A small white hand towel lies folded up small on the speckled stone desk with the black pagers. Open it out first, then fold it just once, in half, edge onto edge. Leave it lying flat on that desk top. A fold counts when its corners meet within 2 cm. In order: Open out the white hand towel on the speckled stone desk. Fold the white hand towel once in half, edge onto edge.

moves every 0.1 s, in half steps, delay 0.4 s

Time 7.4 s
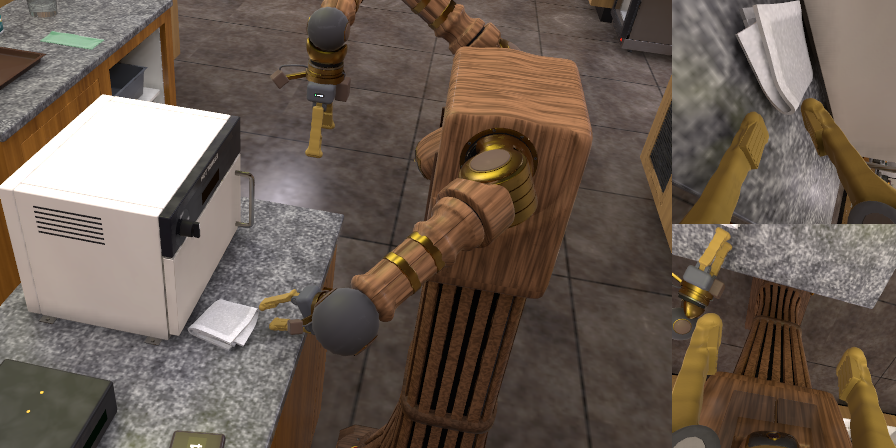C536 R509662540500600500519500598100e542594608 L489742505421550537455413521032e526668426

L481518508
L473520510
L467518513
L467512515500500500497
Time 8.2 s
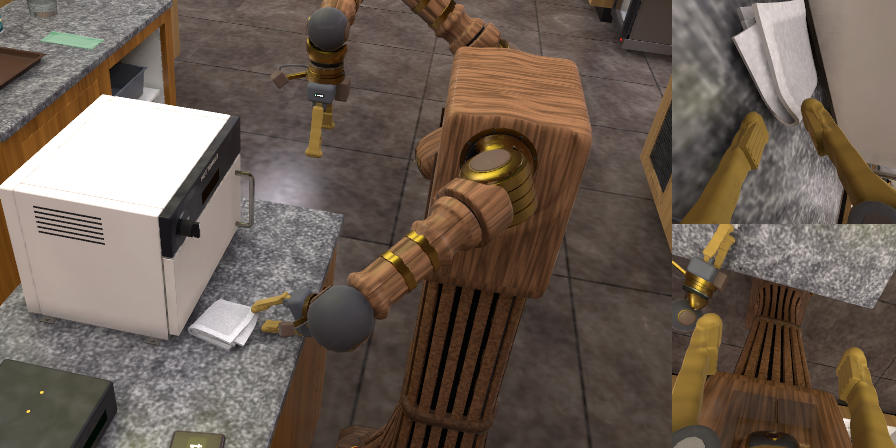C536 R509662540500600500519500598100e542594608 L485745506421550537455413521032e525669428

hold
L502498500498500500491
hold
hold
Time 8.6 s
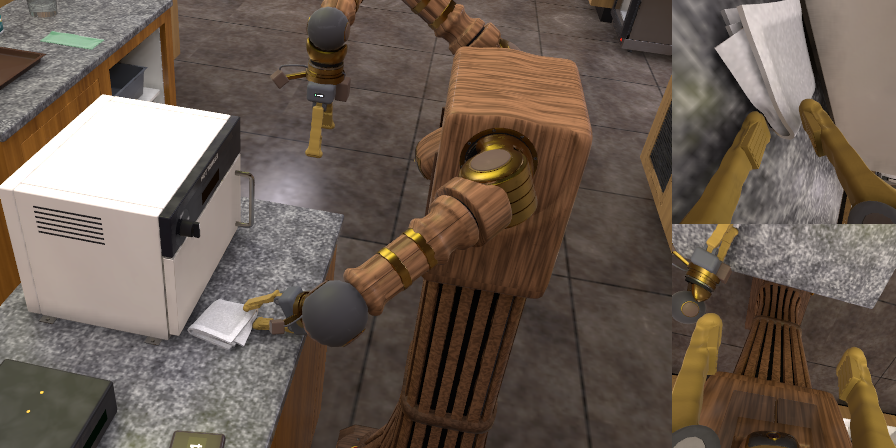C536 R509662540500600500519500598100e542594608 L481746508421550537455413520029e523669431

hold
hold
hold
hold
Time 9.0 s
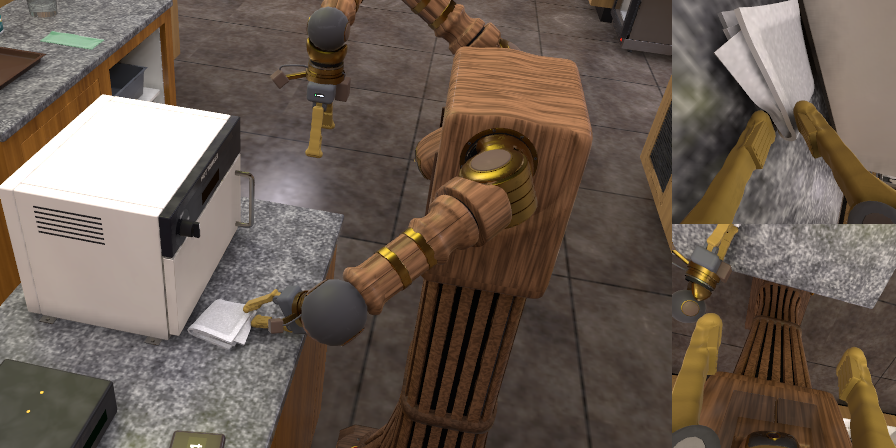C536 R509662540500600500519500598100e542594608 L480746508421550536455413521019e522668431

hold
hold
hold
hold
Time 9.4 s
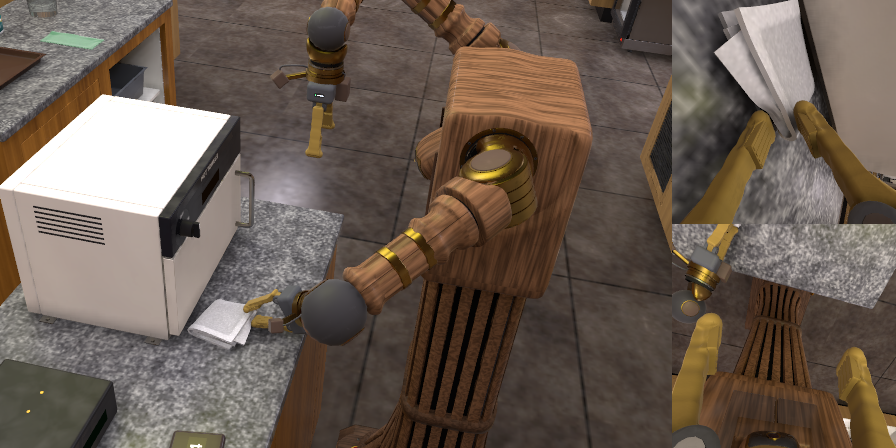C536 R509662540500600500519500598100e542594608 L480746508421550536455413521020e522668431

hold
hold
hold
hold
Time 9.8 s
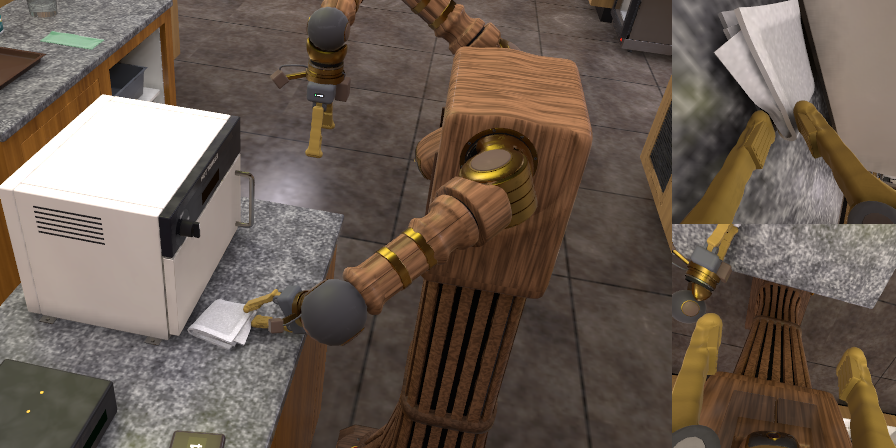C536 R509662540500600500519500598100e542594608 L480746508421550536455413521020e522668431

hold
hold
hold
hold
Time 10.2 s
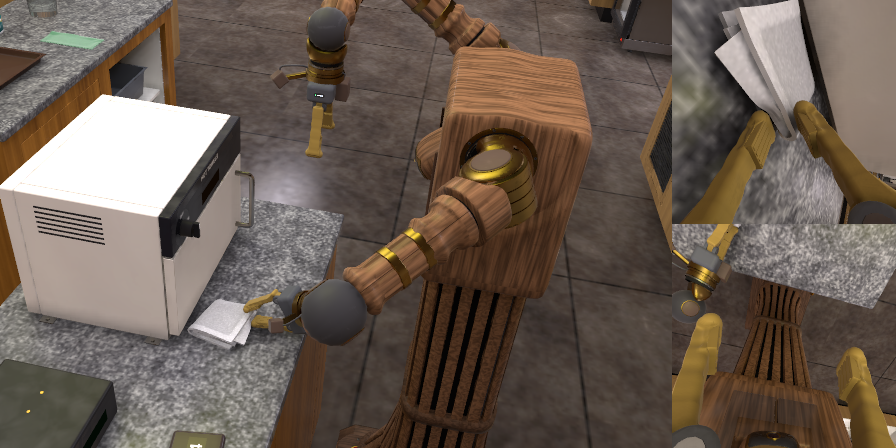C536 R509662540500600500519500598100e542594608 L480746508421550536455413521020e522668431

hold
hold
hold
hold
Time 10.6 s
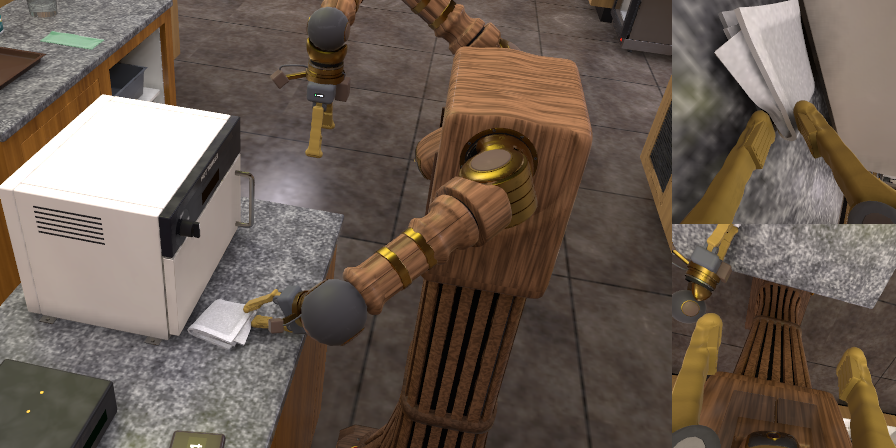C536 R509662540500600500519500598100e542594608 L480746508421550536454413521020e522668431

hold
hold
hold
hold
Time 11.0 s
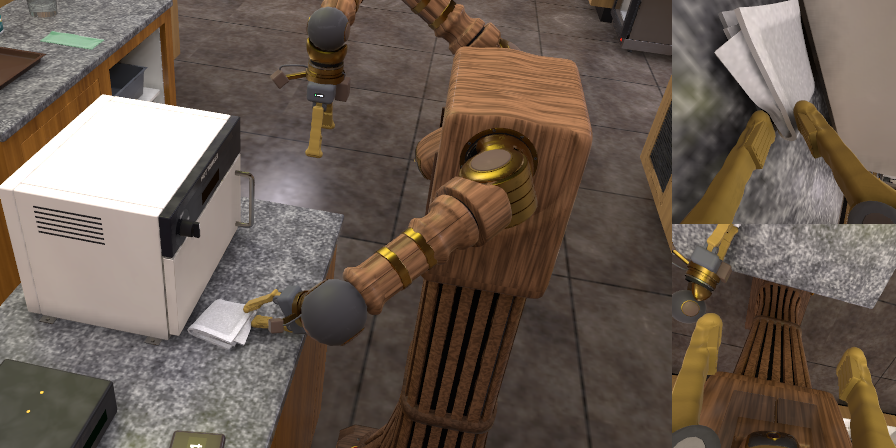C536 R509662540500600500519500598100e542594608 L480746508421550536455413521020e522668431

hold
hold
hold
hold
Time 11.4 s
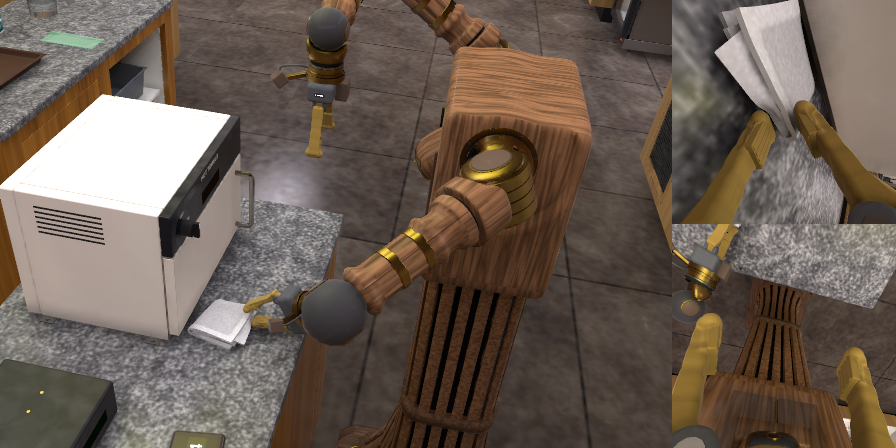C536 R509662540500600500519500598100e542594608 L480746508421550536455413521020e522668431

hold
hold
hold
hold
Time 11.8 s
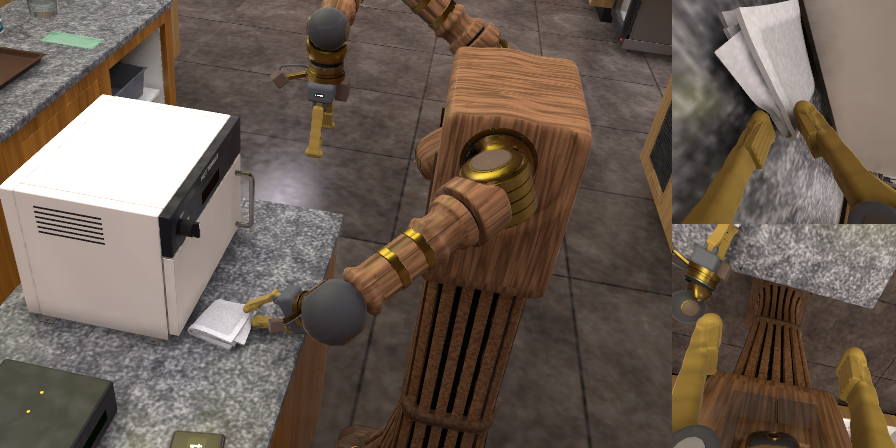C536 R509662540500600500519500598100e542594608 L480746508421550536454413521020e522668431

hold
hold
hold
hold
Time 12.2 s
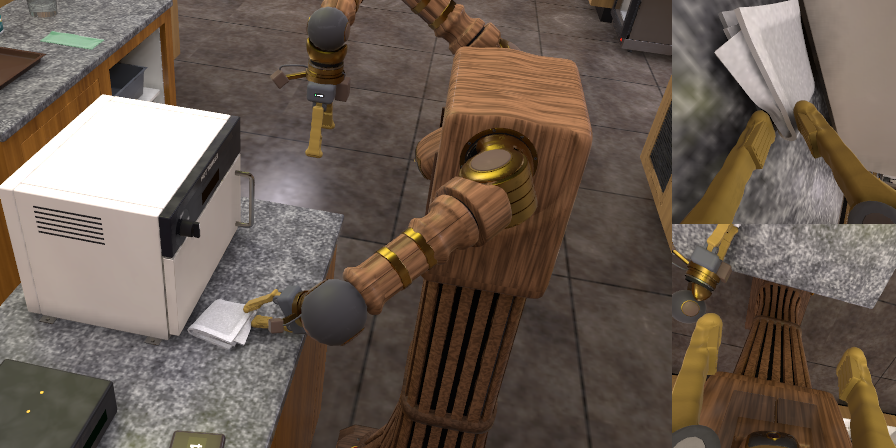C536 R509662540500600500519500598100e542594608 L480746508421550536455413521020e522668431

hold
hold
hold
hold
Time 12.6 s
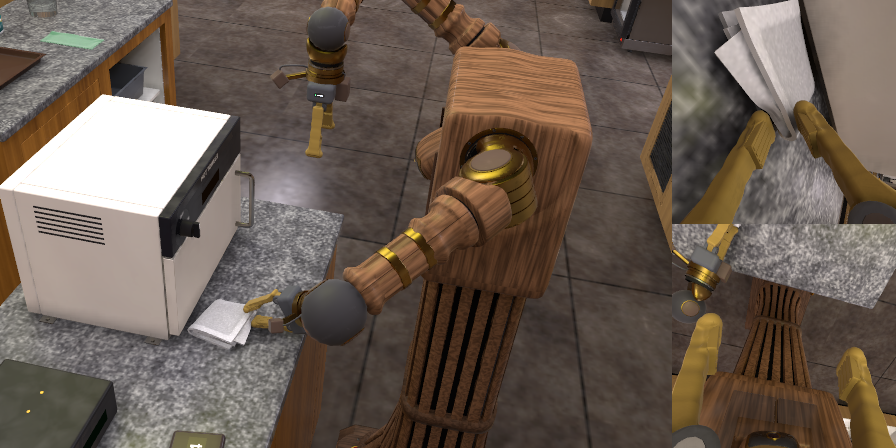C536 R509662540500600500519500598100e542594608 L480746508421550536455413521020e522668431

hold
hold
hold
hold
